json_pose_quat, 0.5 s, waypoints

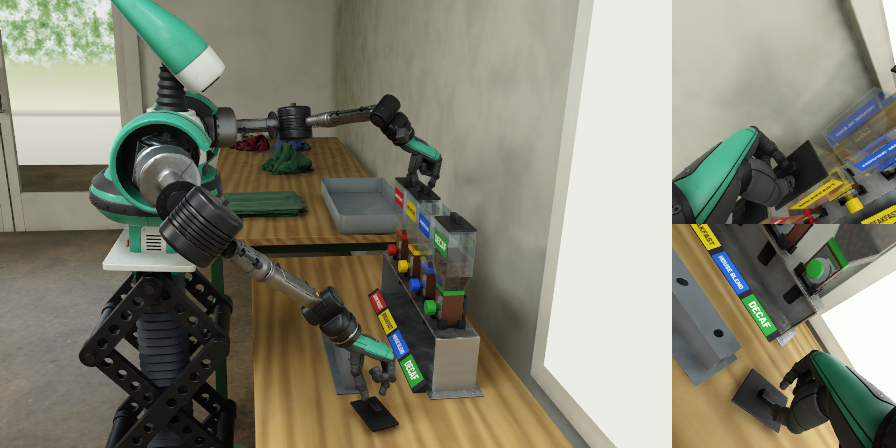R 423 -333 800, 6 -18 -98, 96 28 0, 12, tips 15 27 125, 15 66 125, 6 43 74, -10 40 66, -22 39 60. L 613 65 1118, 4 17 -98, -100 -2 -4, 2, tips 14 -35 124, 16 -58 126, 7 -45 63, -10 -43 56, -22 -42 51. Base. Camera 196 -1385 1484, 13 95 -30, 99 -13 2
{"right": {"position": [0.423, -0.333, 0.800], "rotation": [0.077, 0.597, 0.796, -0.056], "gripper": 0.012, "thumb": [0.015, 0.027, 0.125], "index": [0.015, 0.066, 0.125], "middle": [0.006, 0.043, 0.074], "ring": [-0.010, 0.040, 0.066], "little": [-0.022, 0.039, 0.060]}, "left": {"position": [0.613, 0.065, 1.118], "rotation": [0.074, -0.712, 0.697, 0.045], "gripper": 0.002, "thumb": [0.014, -0.035, 0.124], "index": [0.016, -0.058, 0.126], "middle": [0.007, -0.045, 0.063], "ring": [-0.010, -0.043, 0.056], "little": [-0.022, -0.042, 0.051]}, "base": [0.000, 0.000, 0.000]}

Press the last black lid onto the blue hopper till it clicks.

{"right": {"position": [0.426, -0.334, 0.799], "rotation": [0.076, 0.597, 0.796, -0.057], "thumb": [0.014, 0.027, 0.125], "middle": [0.006, 0.043, 0.075], "little": [-0.021, 0.038, 0.059]}, "left": {"position": [0.614, 0.065, 1.123], "rotation": [0.071, -0.710, 0.698, 0.053], "gripper": 0.000, "thumb": [0.017, -0.051, 0.118], "index": [0.019, -0.041, 0.119], "ring": [-0.011, -0.042, 0.056], "little": [-0.021, -0.041, 0.051]}}
